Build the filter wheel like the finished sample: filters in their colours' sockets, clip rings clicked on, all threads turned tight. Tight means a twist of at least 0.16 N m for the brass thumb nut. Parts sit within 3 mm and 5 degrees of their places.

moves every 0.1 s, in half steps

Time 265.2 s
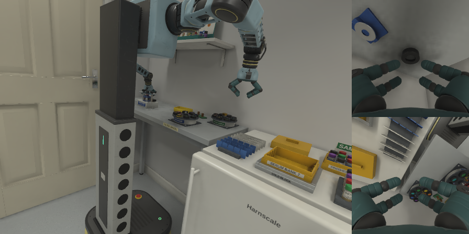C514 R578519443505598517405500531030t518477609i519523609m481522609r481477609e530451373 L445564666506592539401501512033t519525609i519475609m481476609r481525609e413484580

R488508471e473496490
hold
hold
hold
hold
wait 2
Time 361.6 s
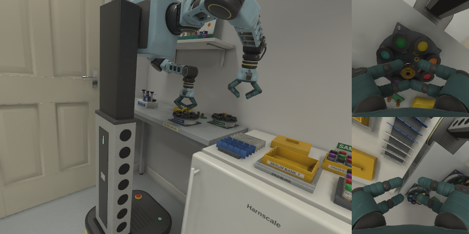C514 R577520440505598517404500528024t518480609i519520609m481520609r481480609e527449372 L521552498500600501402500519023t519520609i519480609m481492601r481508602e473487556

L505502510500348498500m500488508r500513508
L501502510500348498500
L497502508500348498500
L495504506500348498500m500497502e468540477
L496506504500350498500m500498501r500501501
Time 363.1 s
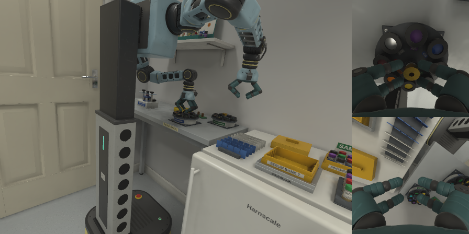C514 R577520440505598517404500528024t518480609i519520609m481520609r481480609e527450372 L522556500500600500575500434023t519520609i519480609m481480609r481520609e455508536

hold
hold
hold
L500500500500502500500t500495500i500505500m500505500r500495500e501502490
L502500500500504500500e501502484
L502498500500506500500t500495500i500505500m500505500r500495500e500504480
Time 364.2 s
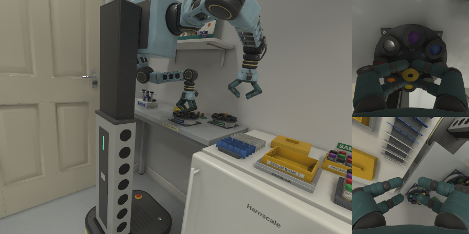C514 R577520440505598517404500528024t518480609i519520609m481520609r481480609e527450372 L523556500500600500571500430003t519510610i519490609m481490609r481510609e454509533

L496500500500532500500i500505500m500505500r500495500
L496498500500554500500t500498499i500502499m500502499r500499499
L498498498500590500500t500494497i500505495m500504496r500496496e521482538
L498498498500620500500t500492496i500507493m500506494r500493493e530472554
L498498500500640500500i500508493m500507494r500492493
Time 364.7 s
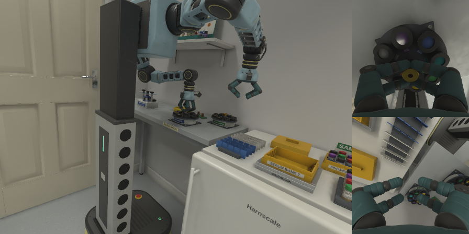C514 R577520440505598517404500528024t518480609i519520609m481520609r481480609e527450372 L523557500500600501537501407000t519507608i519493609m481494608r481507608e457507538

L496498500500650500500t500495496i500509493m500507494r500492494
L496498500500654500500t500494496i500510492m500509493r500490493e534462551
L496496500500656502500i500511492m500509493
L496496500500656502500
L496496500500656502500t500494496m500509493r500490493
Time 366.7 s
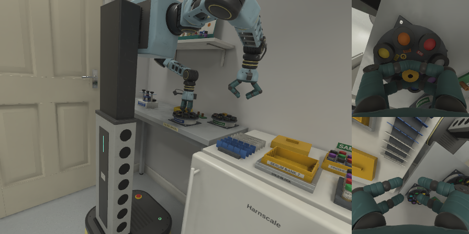C514 R577520440505598517404500528024t518480609i519520609m481520609r481480609e527450372 L523557500500600500527500596000t519502608i519496608m481498607r481504608e477480557

L496498500
Lt500498499i500505497m500504498r500495497
hold
Lm500503498
L496498500500496500500t500502500i500501498m500499499r500499498
L496498500500492500500t500508501i500493500m500492501r500507500
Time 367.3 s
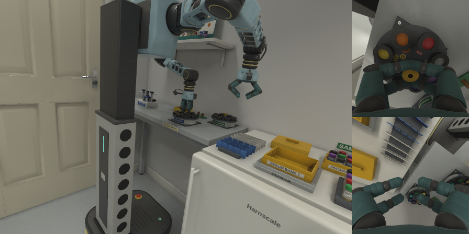C514 R577520440505598517404500528024t518480609i519520609m481520609r481480609e527450372 L523557500500600500529500596000t519503608i519496609m481497608r481504609e477480557

L496498500500480498500t500512501i500488500m500487501r500511500
L496498500500462498500t500512501i500488501m500488501r500512501
L496500500500432498500t500509501i500489501m500489501r500511501
L496500500500402500500t500504500i500495500m500495500
L498500500500374500500t500501500i500499500m500499500r500501500e483528491
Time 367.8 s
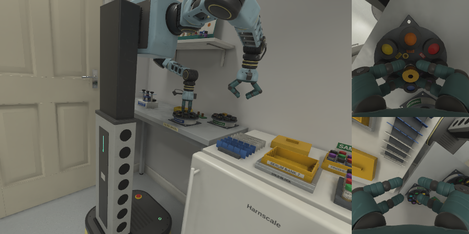C514 R577520440505598517404500528024t518480609i519520609m481520609r481480609e527450372 L523557500500600500507500600017t519517609i519484609m481484609r481517609e476482557

L498498500500354500500t500499500
L498498500500342498500
L496500500500336498500t500499500
L496500500500334498500
L496500500500334498500e472542480
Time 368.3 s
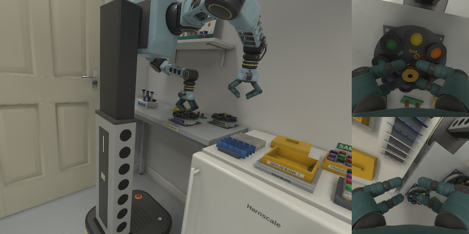C514 R577520440505598517404500528024t518480609i519520609m481520609r481480609e527449372 L523557500500600500415500552016t519516609i519484609m481484609r481516609e471490555

L496498502500334500500
L496498500500334500500
L498498500500334500500
L496500500500334498500
L496500500500334498500e469540462
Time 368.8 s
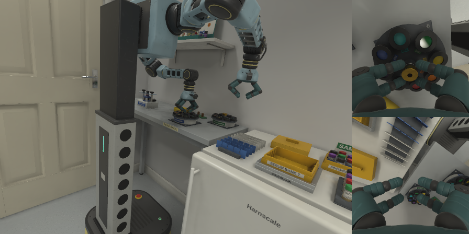C514 R577520440505598517404500528024t518480609i519520609m481520609r481480609e527450372 L523556500500600500415499448016t519516609i519484609m481484609r481516609e465498550

L496500500502334498500
L496500500502334500500
L496500498500334500500
L496500500500334498500e467534444
L496498500500338498500
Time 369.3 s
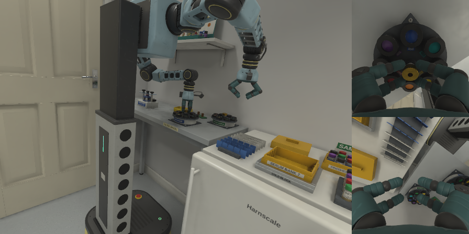C514 R577520440505598517404500528024t518480609i519520609m481520609r481480609e527450372 L523556500500600500508500400016t519516609i519484609m481484609r481516609e458506541

L496498500502354500500
L498498500502378500500
L496500500502418500500
hold
hold
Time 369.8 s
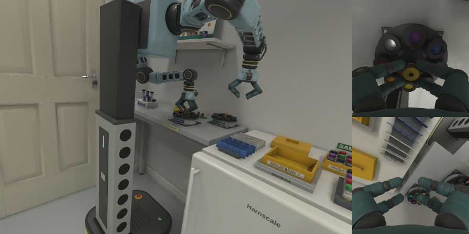C514 R577520440505598517404500528024t518480609i519520609m481520609r481480609e527450372 L522556500500600500574500433016t519516609i519484609m481484609r481516609e453509532

hold
hold
hold
L500500498500502500500t500495500i500505500m500505500r500495500
L500500498500506500500
L500500500500508500500t500495500i500505500m500505500r500495500
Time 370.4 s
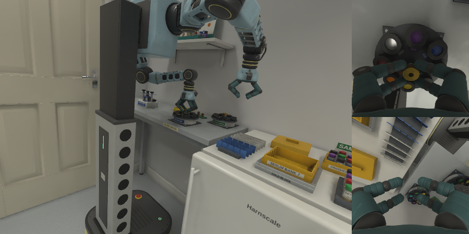C514 R577520440505598517404500528024t518480609i519520609m481520609r481480609e527450372 L523556500500600501575500434010t519513609i519487609m481487609r481513609e453509532

L498500500500510500500t500501500i500505500m500505500r500495500
L498500500500510500500i500505500m500505500r500495500
L498498500500516500500i500501500m500505500r500495500
L498498500500532500500i500499500m500505500r500495500
L498498500500554500500t500498498i500503498m500502498r500498498
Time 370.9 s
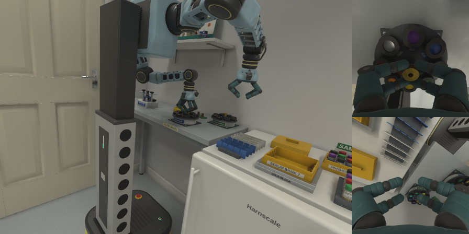C514 R577520440505598517404500528024t518480609i519520609m481520609r481480609e527450372 L523556500500600501569500427008t519514609i519489610m481493609r481507609e454509533

L498500500500588500500t500495497i500508495m500505495r500495495
L498500500500616500500t500492495i500513491m500509492r500491492
L498500500500638500500t500493496i500512491m500510492r500490492
L498498498498648500500t500494497e532470554
L496498498500652500500i500509494m500510493r500490493
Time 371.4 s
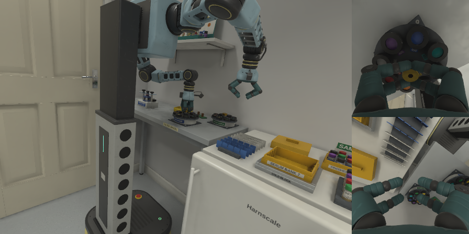C514 R577520440505598517404500528024t518480609i519520609m481520609r481480609e527450372 L523557500500600501503501400000t519508606i519495607m481495608r481506607e458506540

L496498498500652500500i500509494
L496498498500652502500t500496498r500490493
L496498498500652502500
L496498498500654502500t500495497i500509493m500511492r500490492e535458539
L496498498500654500500
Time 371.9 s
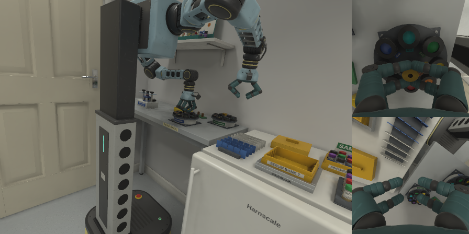C514 R577520440505598517404500528024t518480609i519520609m481520609r481480609e527450372 L523557500500600501417501445000t519507606i519496607m481495608r481505608e464499549

L496498498500654500500
L496498498500652500500i500510493r500491493
L496498498500652502500
L496498498500652502500
L496498498500654500500r500490493e532454519
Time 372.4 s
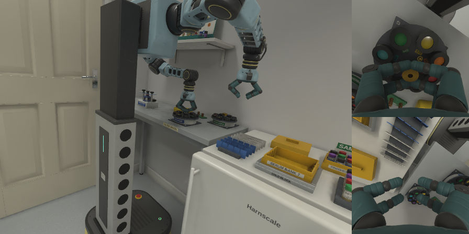C514 R577520440505598517404500528024t518480609i519520609m481520609r481480609e527450372 L523557500500600500409500542000t519507606i519496608m481496608r481504607e470491554

L496498498500654500500
L496498498500654500500
L496498500502654500500t500495497m500510492
L496498500502654500500
L496498500502650500500r500490492
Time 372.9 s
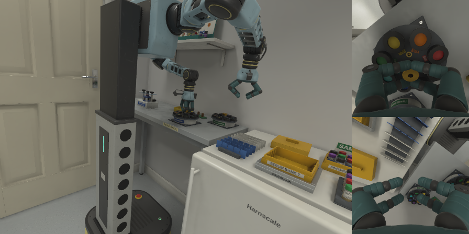C514 R577520440505598517404500528024t518480609i519520609m481520609r481480609e527450372 L523557500500600500488500599000t519507607i519496608m481496608r481504608e475483557

L496498500500634500500i500510492
L496500500500612500500
L496498500500576500500
hold
hold
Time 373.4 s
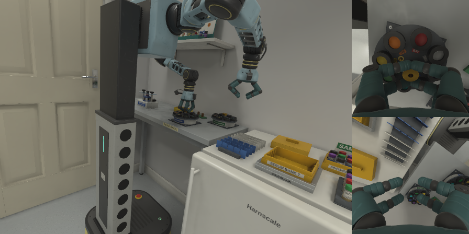C514 R577520440505598517404500528024t518480609i519520609m481520609r481480609e527450372 L523557500500600500555500584000t519507607i519496608m481496608r481504608e478479557

hold
hold
hold
L496500500500498500500
L496500500500494500500t500498498i500505495m500505495r500495495
L496498500500480500500t500504501i500495499m500495499r500504499
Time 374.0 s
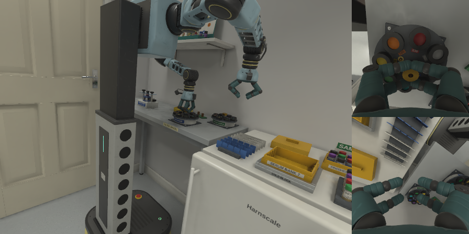C514 R577520440505598517404500528024t518480609i519520609m481520609r481480609e527450372 L523557500500600500556500583000t519507607i519496608m481496608r481504608e478479557

L496498500500464498500t500508502i500489501m500488501r500511501e500502500
L496498500500434498500t500508502i500488501m500487501r500513501
L496498500500406498500t500508502i500488502m500488502r500512502
L496500500500378500500t500503501i500494501m500494501r500508501
L498500500500358500500i500499500m500499500r500502500
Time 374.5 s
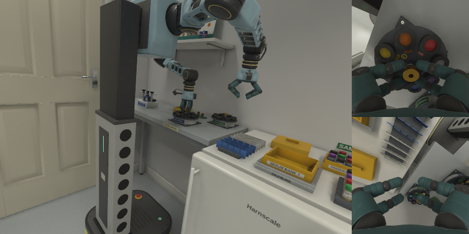C514 R577520440505598517404500528024t518480609i519520609m481520609r481480609e527450372 L523557500500600500515500599018t519517609i519483609m481483609r481517609e476481557

L498500500500346500500t500499500i500501500r500499500
L498500500500342498500
L498500500500340498500m500501500e473538488
L496500500500340498500r500499500
L496500502500338498500
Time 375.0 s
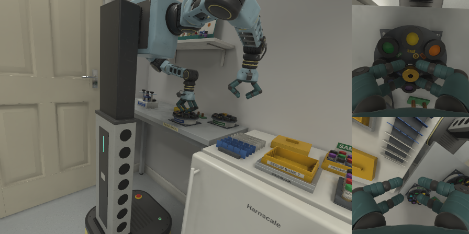C514 R577520440505598517404500528024t518480609i519520609m481520609r481480609e527450372 L523557499500600500423500563016t519516609i519484609m481484609r481516609e471489555

L496500502500338500500
L496498500500338500500
L498498500500338498500
L498498500500338498500e469540468
L496500500500340498500
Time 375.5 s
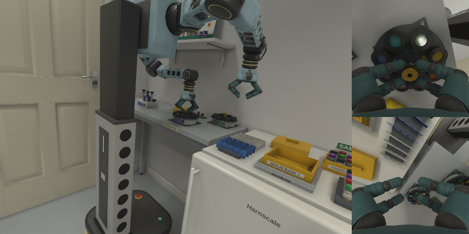C514 R577520440505598517404500528024t518480609i519520609m481520609r481480609e527450372 L523557500500600500408500462016t519516609i519484609m481484609r481516609e465498550

L496500500500340500500
L496500500500340500500
L496500500500338500500e470534452
L496500500502338500500
L496500500502338500500
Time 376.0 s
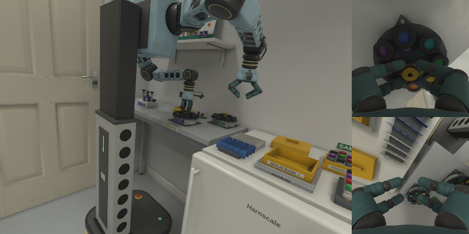C514 R577520440505598517404500528024t518480609i519520609m481520609r481480609e527449372 L523557500500600499489499401016t519516609i519484609m481484609r481516609e459505542

L496500500502342500500
L496500500502358500500e474524448
L496500500502382498500
L496500500502420498500
hold
